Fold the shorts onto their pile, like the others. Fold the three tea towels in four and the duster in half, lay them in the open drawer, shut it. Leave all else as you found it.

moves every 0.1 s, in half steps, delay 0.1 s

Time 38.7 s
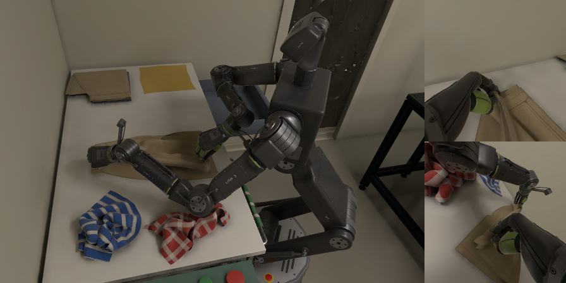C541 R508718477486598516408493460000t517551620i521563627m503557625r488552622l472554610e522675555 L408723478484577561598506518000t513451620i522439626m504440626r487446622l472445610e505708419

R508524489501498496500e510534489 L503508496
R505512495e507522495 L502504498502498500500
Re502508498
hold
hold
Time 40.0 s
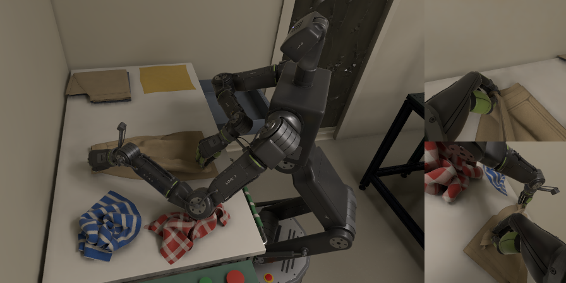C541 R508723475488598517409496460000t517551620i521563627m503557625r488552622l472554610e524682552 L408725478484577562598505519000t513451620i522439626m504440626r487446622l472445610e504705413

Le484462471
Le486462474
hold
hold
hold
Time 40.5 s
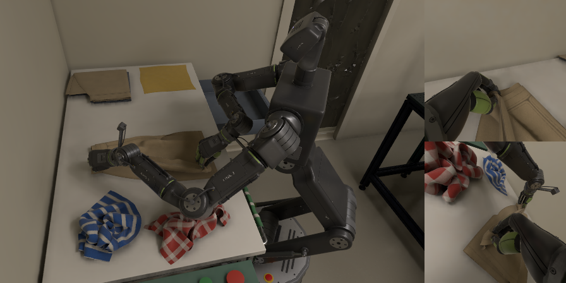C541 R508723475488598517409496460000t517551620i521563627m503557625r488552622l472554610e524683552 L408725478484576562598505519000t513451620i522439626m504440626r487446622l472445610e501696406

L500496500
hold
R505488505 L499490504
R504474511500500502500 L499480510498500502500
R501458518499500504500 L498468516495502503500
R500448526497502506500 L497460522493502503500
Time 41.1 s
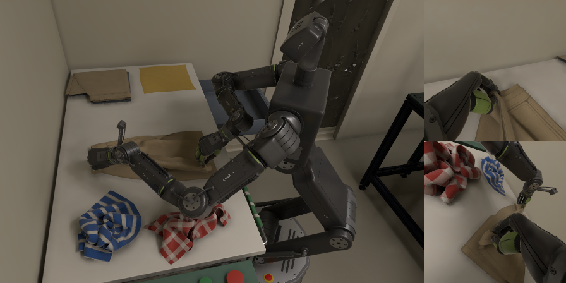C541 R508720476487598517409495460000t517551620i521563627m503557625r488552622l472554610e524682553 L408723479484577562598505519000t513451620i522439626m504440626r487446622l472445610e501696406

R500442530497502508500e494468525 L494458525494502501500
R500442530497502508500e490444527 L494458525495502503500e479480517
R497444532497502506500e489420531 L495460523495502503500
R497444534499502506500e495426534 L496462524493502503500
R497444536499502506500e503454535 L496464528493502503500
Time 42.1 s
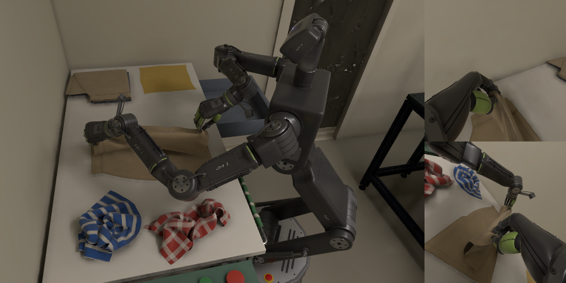C541 R504692493475596512408480466000t517551620i521563627m503557625r488552622l472554610e524659570 L405705492483583554598512513000t514451620i522439626m504440626r487446622l472445610e492689416

R494450544495504507500e524472546 L496466528493502503500
R493454546495504505500e527484550 L498474528493502503500
R491454545495504507500 L494470527495502505500
R491458547495502507500 L496476530493502503500
R491458549493502507500 L496474530493502503500
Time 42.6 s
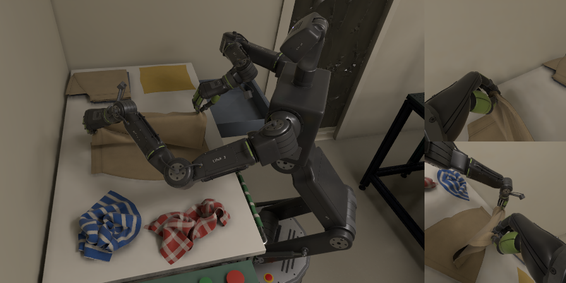C541 R501679505469595508409473470000t517551620i521563627m503557625r488552622l472554610e531650583 L403698499482585549598515510000t514451620i522439626m504440626r487446622l472445610e488684424

R490464551493504507500 L497480532493502503500
R490470551495504507500 L495488532493502503500
R490476553497502506500 L495490532495502503500
R487478559497500504500e549522550 L495492536495502503500
R484478568e559520553 L492492539
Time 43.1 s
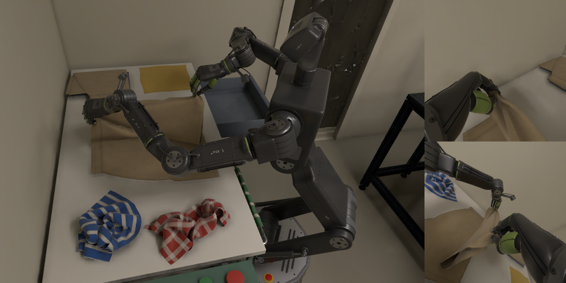C541 R497671519464593504410466473000t517551620i521563627m503557625r488552622l472554610e542650597 L401695507481587545598518507000t514451620i522439626m504440626r487446622l472445610e485680432

R483482572500500502500 L492496541498502502500
R483482572499500504500 L492496541495502503500
R486486565 L493496535
R488488553499502504500 L496494528497500504500
R493492531 L498496516
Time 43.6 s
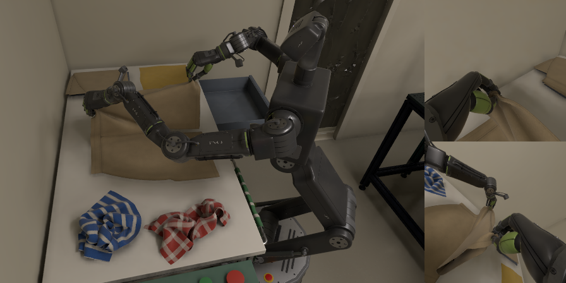C541 R492667539462592504411464473000t517551620i521563627m503557625r488552622l472554610e558654610 L398694518480588542598520505000t514451620i522439626m504440626r487446622l472445610e484675444

hold
R502496498500500500500
hold
hold
L502496498
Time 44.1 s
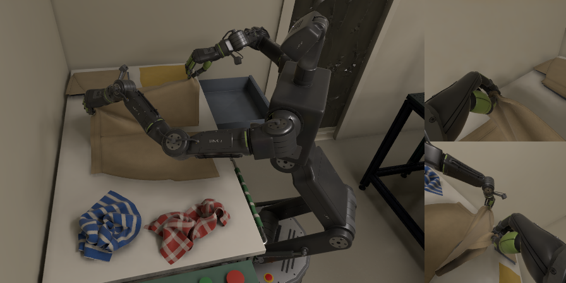C541 R491666541461592504411463474000t517551620i521563627m503557625r488552622l472554610e562655612 L398694520479588542598521504000t514451620i522439626m504440626r487446622l472445610e484675446

R503498496
hold
hold
hold
hold
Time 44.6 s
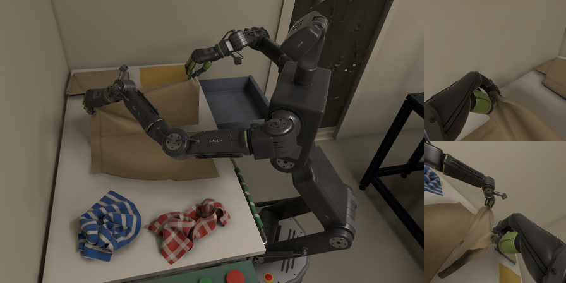C541 R491667541461592504411463474000t517551620i521563627m503557625r488552622l472554610e562655612 L398694520479588542598521504000t514451620i522439626m504440626r487446622l472445610e484675446

R500500498 L502500498
R503506496502500498500 L503504494504500501500
R506524485507502497500 L504516484508500499500
R509542469509502495500 L506526473510500498500
R510554457509502495500 L507530465512500498500
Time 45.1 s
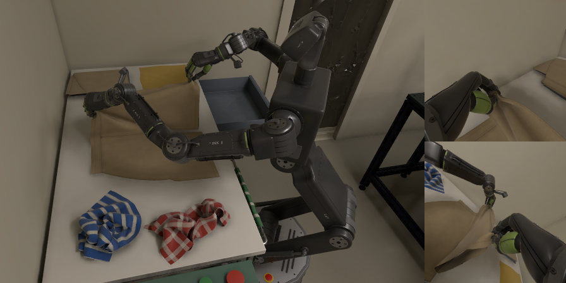C541 R492671539463593507410466474000t517551620i521563627m503557625r488552622l472554610e560656611 L398697518480587545598520505000t514451620i522439626m504440626r487446622l472445610e485677444

R513556453509502495500 L510532463513500496500
R515548454509502495500e452512467 L509530467511498496500
R515542456507500495500e455510463 L508524473508498497500
R515536454507498495500e455508461 L508520475508498499500
R515534452507498495500 L507518477508498499500
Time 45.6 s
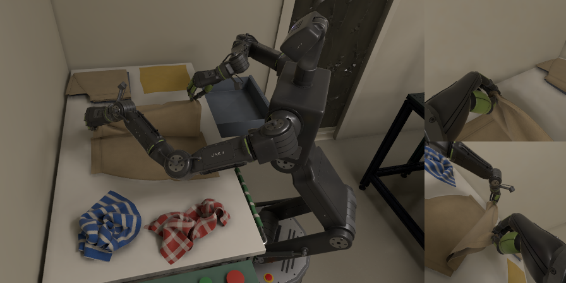C541 R495685527468594514408472472000t517551620i521563627m503557625r488552622l472554610e548660603 L400705510482582554598517508000t514451620i522439626m504440626r487446622l472445610e487685434

R515532450507498497500 L508518475507498497500
R515532450507500495500 L507518477507498497500
R514532449507500495500 L505516477507496497500
R514532449507498495500 L507518477507496497500
R515532452507498495500 L507518477508498497500
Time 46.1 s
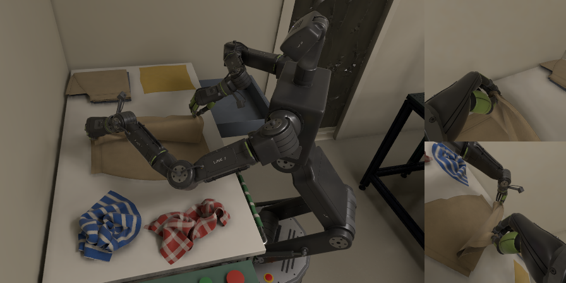C541 R498695513472594520407479469000t517551620i521563627m503557625r488552622l472554610e535663589 L401710503482579558598513512000t514451620i522439626m504440626r487446622l472445610e490690428

R515534454507498495500 L507518479508498497500e507508477
R515536456507498495500 L507518479507498497500
R514540458507498495500e477516448 L505518479504498499500
R514542460507498495500e479512448 L507518481504498499500
R512542461507498493500 L507520481504496499500
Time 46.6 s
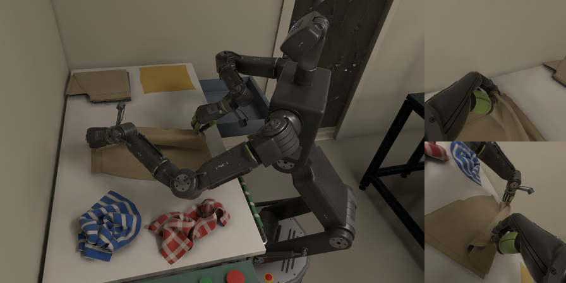C541 R502705501476594526407486467000t517551620i521563627m503557625r488552622l472554610e527668574 L403716497483576563598510515000t514451620i522439626m504440626r487446622l472445610e493693421

R511544463507498493500 L507520479507496497500
R513544464507498493500 L507520481
R513548464505498493500 L505520481504496499500
R511548467505498495500e506554460 L505518481504496499500
R510538473505498495500e513564470 L504514484504498499500
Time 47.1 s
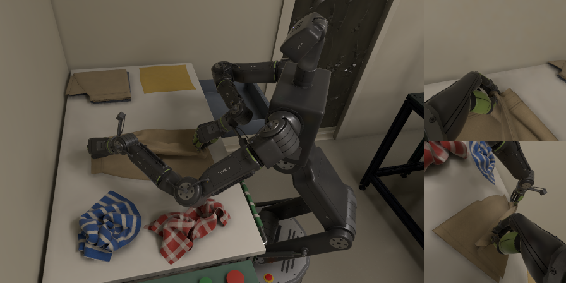C541 R504718491482593532407494465000t517552620i521563627m503557625r488552622l472554610e523674561 L404722492483573566598507518000t513451620i522439626m504440626r487446622l472445610e496697417

R509526481e513552478 L503510490504498499500
R507514491502498498500e508530489 L503504496
hold
hold
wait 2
R504500501t504528481 L500496498t507472482i497525489m501515493
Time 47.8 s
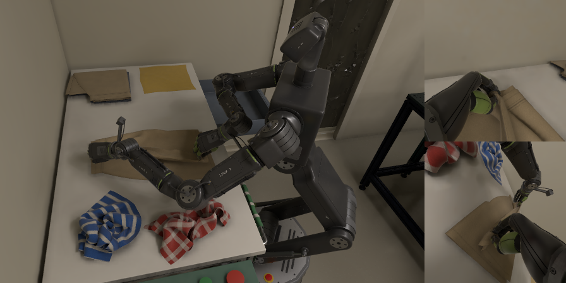C541 R505724487483592534407497464000t517552620i521564627m503557625r488552622l472554610e525684555 L405725490483572567598506519000t513451620i522439626m504440626r487446622l472445610e498698415

R504502499t501516490i499477491m501492495r500502500l500502500 L502498498t506475485i498523490m500514494
R507502495t499496501i500488497m501498499r500505500l500506500 L503498496t505483491i497518493m500511495r500499500l500498500
R507502493t497481505i500498499m501504500r500509500l500507500 L503498496t502502501i494507498m500503498r500494500l500494500
R505504493t497479504m501506500r500509500l500506500 L505498495t502516504i494494501m501499499r500491500l500493500
R505502495t496480503i499499498m501506500l500506500e507516493 L505500495t504519505i497494501m501499499l499492500
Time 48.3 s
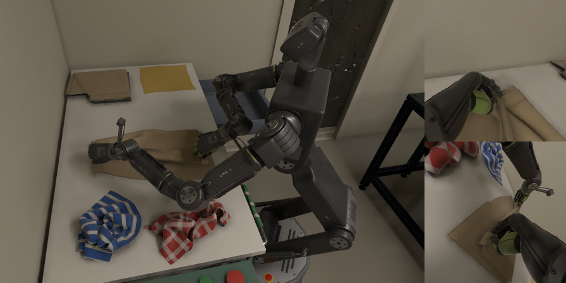C541 R505725486483592534407497464000t518546622i522563627m504557625r488557622l472559610e525685554 L405725489483572567598505519000t512451620i525444625m503439626r487445622l472444609e498698414

R503500494t498487501i499503499m500507500r500506500l500507500 L505500497t505522504i497490500m501496499r500493500l500493500
R503502496t500495500i500505499r500505500l500507500 L504498499t502516502i497491500m501495499l500494500
R503502496t501497500i500506500m500505500r500506500l500507500 L505498497t500508500i497489499m501492499r500494500l501493500
R503500494t501497500i500506500m500505500r500506500l500506500 L505498495i498491499m501493499r500495500l500494500
R505498495t500496500i500506501m500505500r500506500l500506500 L505498497t499502499i498489499m501491499r500493500l500493500
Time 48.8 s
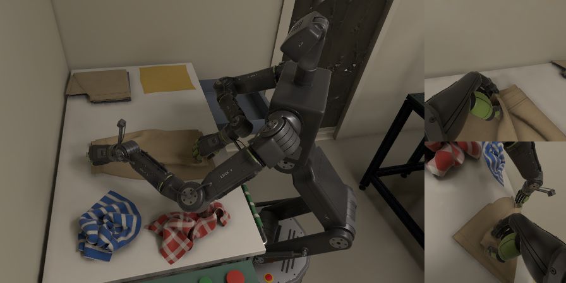C541 R506726484484593534407497463027t515525624i521567625m504567625r488568622l472570610e526687552 L406726487482572567598506519030t516477625i520431625m504431625r487433622l473431610e499698413

R505498497t500495500i500506500m500505500r500505500l500505500 L505498497t499505500i499489500m501490500r500493500l500492500
R503496496t500494500i500506500m500506500r500506500l501506500 L505496497t499506500i499490500m501490500r500493500l500493500
R503496496 L505496497t500508500i500489500m501490500r500492500l500492500
R505496497t500493500i500507500m500507500r500507500l500507500 L503496496i500492500m501493500
R505496497t500495500i500505500 L503494496t500506500i500493500m501493500r500494499l500494500
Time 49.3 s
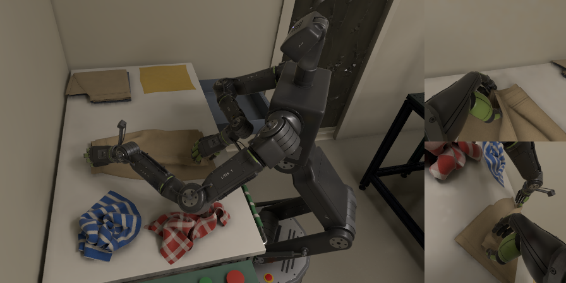C541 R506726483484593534407497464041t515519624i521575625m504575625r488576622l473577610e526688551 L406726486483572567598506519049t515482624i520417624m504418624r487424622l472421610e500698412

Rt500494500i500506500m500505500r500505500l500506499 L503494496t500504500m501496500
R502498498m500503500r500503500 Li500499500m501498500
R502498500 L504496501t500498500m500497500r501500500l500501500
Lt501492500i500505501m500501501r500501500
Lt501485499i500509501m500504501
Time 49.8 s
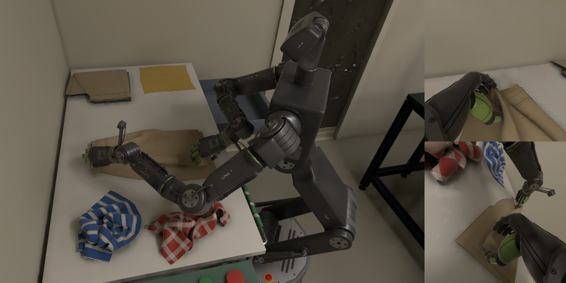C541 R507725482484593534407497464055t515512624i521582625m504581625r488582622l473585609e526688550 L406725485483572567598506519060t515487624i521411624m504412624r487418621l472416610e500698411

Lt501479496i500513500m500507500
Lt501485497m500506500r500502500l500502500
Lt500494499m500505500r500505500l500505500
Lt500502501m500504500r500506500l500506500
R501498504 Lt499504502m500503500r500506500l500505500
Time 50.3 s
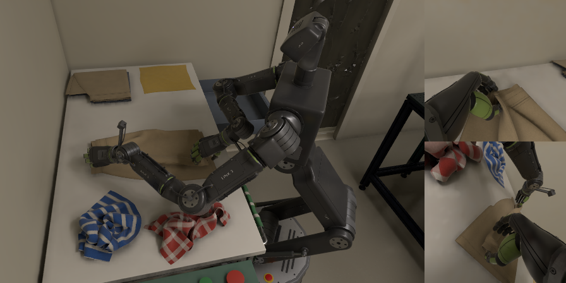C541 R507725482484593534407497464055t515512624i521582625m504582625r488582622l473585609e526688550 L406725485483572567598506519030t516467622i521424625m504419625r487420621l472419610e500698411

L504498503t500504501r500504500l500504500
Lt500503501r500503500
Lt500503501m500501500l500502500
R504498501 L502496502
R505492493498500500500t500499500i500501500m500501500r500501500l500501500 L505490495498500500500t500503500i500499500l500500499
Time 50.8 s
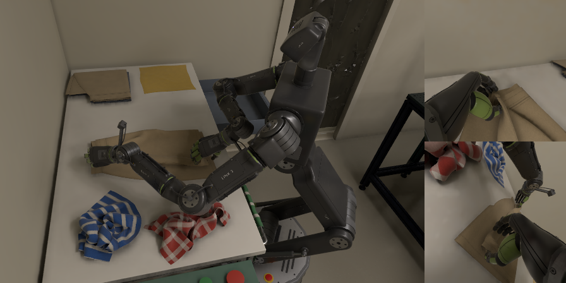C541 R506725482484593534407497464055t515512624i521582625m504582625r488582622l473585609e526688550 L406725485483572567598506519034t515472624i521425625m504422625r487427621l472425610e500698411

R507482481496500499500 L509482481496500499500t500508501i500496501m500498501r500495501l500495500
R509470469494502497500t500497500i500503500m500503500r500503500l500500501 L511468467494500499500t500516501i500491501m500494501r500489500l500489500
R511458463490502497500m500503500r500503500l500500501 L514458460490500497500t500517500i500491500m500493500r500488500l501491500
R506452473488500500500t500497500i500503500m500503500r500503500l500503500e490480482 L513450470486502496500i500493500m500494500r500491500l500491500
R501450492488496502500r500502500e485462508 L510448489480502497500
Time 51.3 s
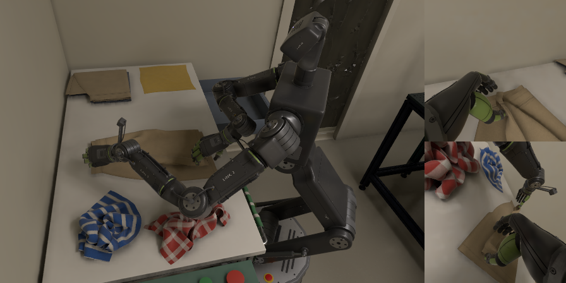C541 R508718475486595529407497465060t515509624i521585625m504585625r488585622l472586610e525687545 L409718478484576563598505519057t515488625i521416625m504416626r487417622l473416609e500695405

R497448506485494504500t500498500i500502500m500502500r500502500e484452526 L509448505476502498500t500503500i500498500m500498500r500497500
R494448513485494506500e487452532 L513446510474502498500l500499500
R491448519485494506500t500498500m500502500r500502500l500502500e490444543 L517446511474504498500t500502501i500498500m500498500r500498500
R488448525485494506500i500501500e492432553 L521448511476504498500t500501500
R485446534485494506500t500498500i500502500e500430567 L523448511476502496500t500501500m500498500r500499500l500498499
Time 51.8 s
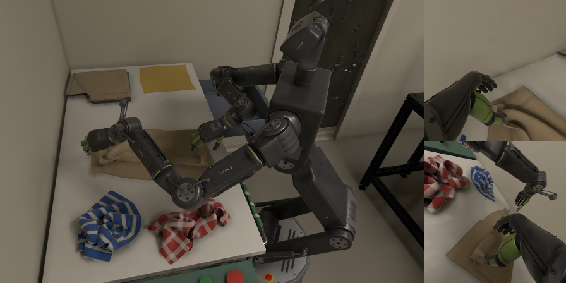C541 R506704477480597515409487461065t515507625i521587625m504587625r488588622l472590609e522674552 L412705478487589545599507515065t515494625i521413625m504413626r487412622l472411609e495686407

R481446546487494504500m500501500r500501500e511438578 L526448514474502496500t500501500r500499500
R475444557487494504500m500502500r500501500l500501500e522456586 L530446517474502498500t500502500i500499500m500498500r500498500
R472446569485496506500e536478598 L534448519474502498500e478466525
R474452569487496504500t500499500i500501500r500501500 L532454517478502499500i500499500
R477458561489496504500 L524458514484502500500i500499500
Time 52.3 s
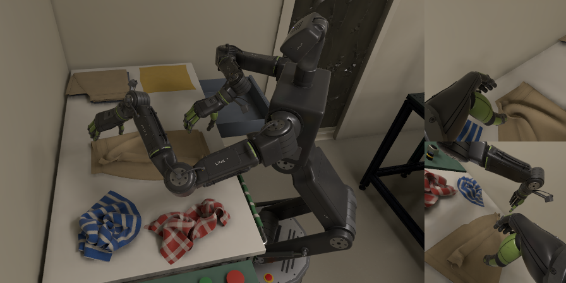C541 R498690491475597501412477459068t515505625i521588625m504589625r488589622l472590609e526660574 L419692481489597523599509512069t515495624i521412625m504411626r487410622l473412610e489678413

R484476540 L517480509488502498500
R493490517 L508490503
R499496504500500500500
hold
hold
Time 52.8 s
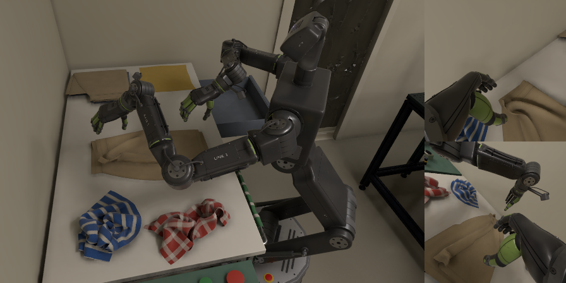C541 R495686498473596497413475458069t515505625i521589625m504589625r488589622l472590609e532660585 L421688482490598516599509510069t515495624i521411625m504411626r487410622l473412610e487674416

R495508509500502498500t500498500i500501500m500501500r500502500l500502499 L502506516498500498500t500502500i500499500m500499500r500499500l499495498
R485520518499502496500t500496500i500504500m500504500r500504500l500504498 L501516535496502497500t500504500i500496500m500496500r500496500l499493498
R476532525499504492500 L499526550496502497500
R471542530499506490500t500495500i500505500m500505500r500505500l499507497 L498534556494502497500t500505500i500495500m500495500r500495500l499493497
R470546528501506490500 L500540557492504497500
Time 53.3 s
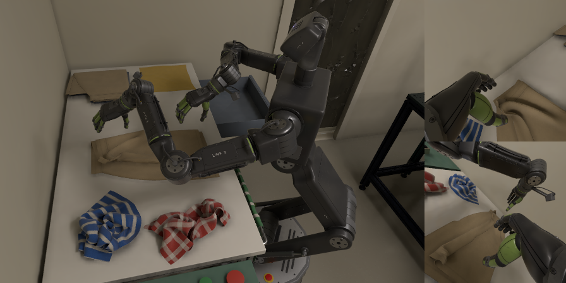C541 R491691502478598497411479460076t515501625i521593625m504593625r488593622l473590609e534662588 L421693490492599514599507509076t515499625i521407626m504407626r487407622l472408608e486674421

R472546522501508490500t500495500i500504500m500504500r500505500l499507497 L501540551492504497500t500505500i500496500m500496500r500496500l500494498
R475546519499508490500m500503500r500503500 L503542545494502497500t500503500i500497500
R480546515499506490500t500496500i500504500m500505500r500504500l499507497 L502544539494502497500t500504500i500495500m500495500r500495500l499494497
R482546513501506490500 L501546533492504497500i500497500
R482548510501506490500t501496499i500505500m500505500r500504500l499506497e499516494 L502544527492504497500t500504500i500496500m500495500r500495500l500496498
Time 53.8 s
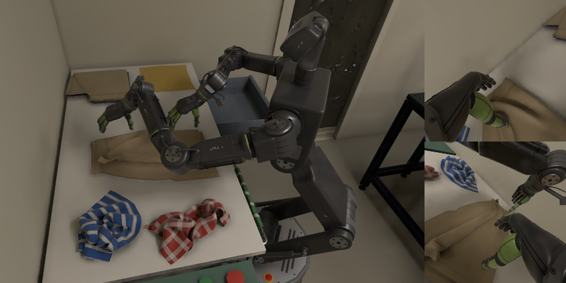C541 R484705508488599499407488466089t514495625i521599625m504599625r487599622l472597606e536669589 L421706502496600507600503505089t515505624i521401626m504401626r487401622l472401605e485678434

R485550508499506490500t501497500i500503500r500503500e499514494 L503546521494504497500l500498499
R489550504499508490500t500496499i500504499m500504500r500505500l500504498 L502548514494502497500t500504499i500497499m500496499r500496500l500498499
R492550501501508490500r500503500 L502548510494502497500l500498499e504508517
R494550499501506492500 L501548504494502497500m500498500
R499552494t500499500 L503550496
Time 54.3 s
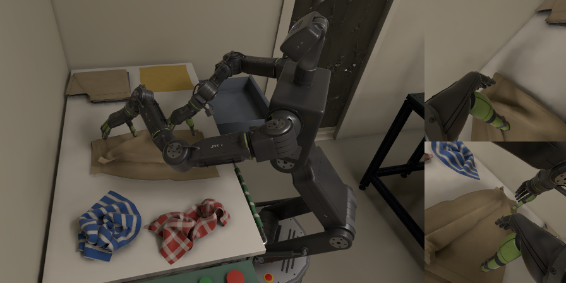C541 R480720509498600500404499472096t515490624i521604624m504604625r487605622l472603603e536674587 L421719507500600501600500502096t515510624i521400626m504396625r487395622l472397603e486681441

R501550490 L505550493
R504542488500500500500 L506540489
R504528488 L506528489
R503512494 L503514494
L502502498
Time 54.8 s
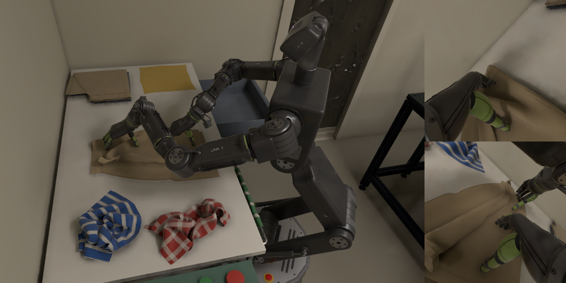C541 R480731506500600500404500473096t515490624i521604624m504604625r487605622l472603603e536681583 L422731505500600500600500502096t515511623i521401626m504395626r487395622l472397603e488686439

R502498502
hold
R502498500
hold
L502498498
R502498498
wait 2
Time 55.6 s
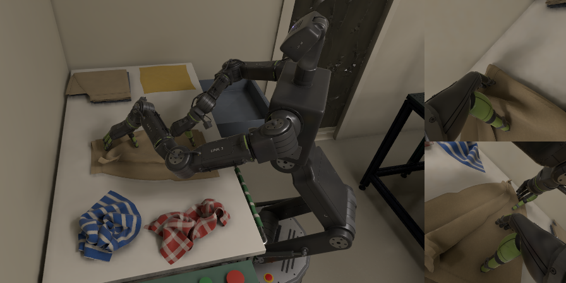C541 R480731506500600500404500473096t515490624i521604624m504604625r487605622l472603603e536682583 L422731504500600500600500502096t515511623i521401626m504395626r487395622l472397603e488687439

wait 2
R503498494 L501498492
R504498486 L500498484
R507498477 L502498474
R508498471 L503498468500498500500
R509498469 L501498464
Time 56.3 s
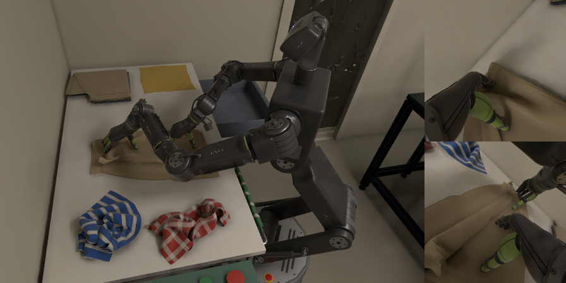C541 R481731503500600500404500473096t515490624i521604624m504604625r487605622l472603603e535682581 L422731500500600500600500502096t515511623i521401626m504395626r487395622l472397603e488687436

R509498469 L501496466500498500500
R509498469 L501498468
R509498469e485498476 L503498468498498500500
R511498469 L503498468e502496474
R511498469498498500500 L501498468500498500500e502494472
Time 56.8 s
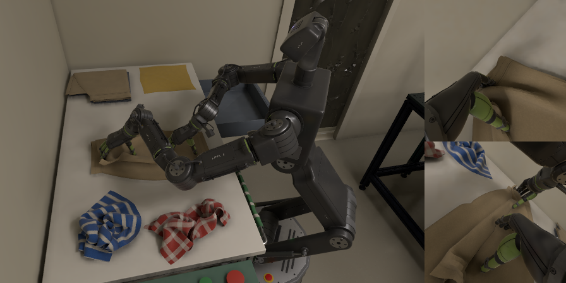C541 R483731494500600500404500473096t515490624i521604624m504604625r487605622l472603603e531683574 L421731491500600500600500504096t515511623i521401626m504395626r487395622l472397603e489688428

R511498469 L501496468
R511498469500498500500 L503498468500498500500
R511498467500496500500 L503496468
R511498469i500499501 L503498468500498500500
R511498469500498500500 L501498468
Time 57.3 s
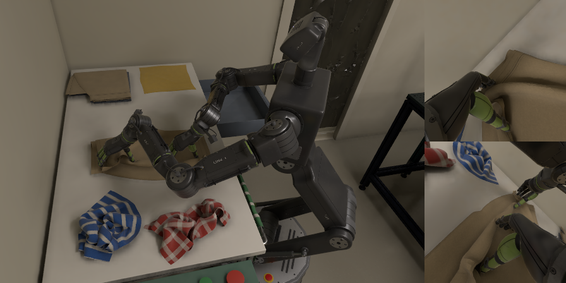C541 R485731485500600500405500470096t515490624i521605624m504604625r487605622l472603603e529684568 L421731481500600500600500506096t515511623i521401626m504395626r487395622l472397603e490687420

R511498469500498500500 L500498470500498500500
R511498469500496500500 L502496470
R511498467 L502496470
R511498467500498500500m501500500 L502498470500498500500
R511498467500498500500 L502498470
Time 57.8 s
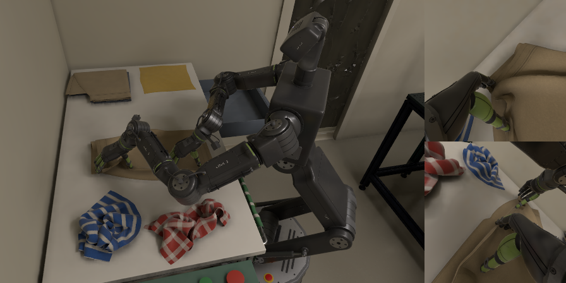C541 R488731476500600500405500468096t515490624i521604625m503604625r487605622l472603603e527685560 L421731473500600500600500507096t515511623i521401626m504395626r487395622l472397603e492687413

R511498467500498500500 L502498470500498500500
R513498470500498500500 L500496470
R513496470e494496473 L502496472
R511496467500496502500e494496471 L502496472498498500500
R511498467e496498471 L502498472
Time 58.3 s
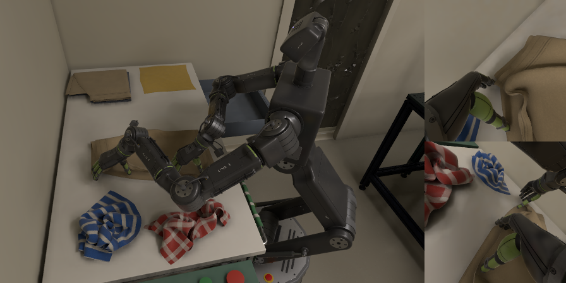C541 R490731467500600500406500466096t515490624i521604625m504605625r487605622l472603603e525686552 L421731464500600500600500508096t515511623i521401626m504395626r487395622l472397603e495686407

R513498470500498500500 L502498472
R510498475 L501498478
R507498481 L502496484500498502500
R505498491498498500500 L503496492
L502496500500500500500
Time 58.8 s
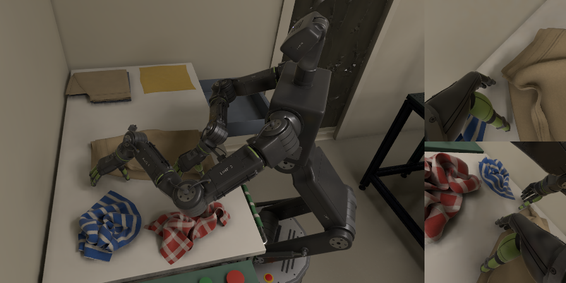C541 R492731459500600500406500465096t515490624i521604625m504605625r487605622l472603603e525685545 L421731458500600500600500510096t515511623i521401626m504395626r487395622l472397603e497685403

hold
hold
hold
hold
R504478503t500501500m500499500r500499500l500499500 L506478501t500499501i500496499m500501500r500501500l500501500
R503458507t501500500i500499500r500498500l500498501 L508458503t500497501m500499500r500503500l500502501
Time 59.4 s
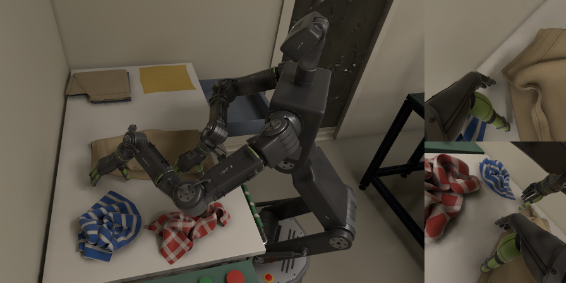C541 R492730460501600500407500464096t515490624i521604625m504604625r487605622l472603603e524685545 L421730458500600500600500510096t515511623i521400626m504396626r487395622l472397603e497685402

R504440513502500502500t500507502i500495501m500496500 L509438505t500492502i500498500m500501500
R503428519t500503500i500498500m500499500r500498500l500499501e486458510 L511430506500498500500t500497501i500501500m500503500r500502500e488472496
R502430525499500504500t500502500i500499500m500498500e483440522 L513430508502498502500t500493502i500503501m500502500l500501501
R502436531499500506500t500499500r500498500l500499501e487440532 L515436510499500504500t500501500i500502500m500504500r500502500
R501440536497500506500t500499500i500499500m500498500e492436541 L516442513499500504500t500497501i500502501m500501500l500502501
